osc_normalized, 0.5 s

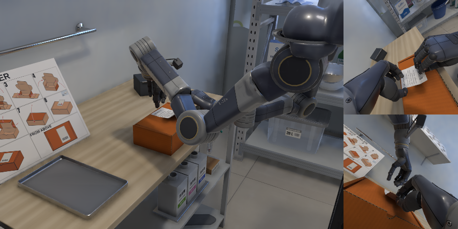R 486 -15 864, 78 -3 -62, 62 -4 78, 0, tips 15 38 123, 22 50 125, 5 51 124, -12 49 121, -28 49 109. L 553 15 893, -1 3 -100, -23 97 3, 30, tips 15 -25 124, 21 -69 125, 4 -70 125, -12 -70 122, -28 -72 109. Base. Camera -32 956 1372, 45 -79 -43, -86 -50 2

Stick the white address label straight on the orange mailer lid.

[-0.012, 0.001, -0.030, -0.003, 0.064, 0.000, 1.00, 0.006, 0.007, -0.001, -0.003, 0.007, 0.004, 0.000, 0.000, 0.000, 0.000, 0.000, 0.000, 0.000, 0.000, 0.000, 0.027, -0.148, -0.031, -0.007, -0.012, -0.056, 0.38, 0.000, 0.000, 0.000, 0.000, 0.000, 0.000, 0.000, 0.000, 0.000, 0.000, 0.000, 0.000, 0.000, 0.000, 0.000, 0.000, 0.000, 0.000]
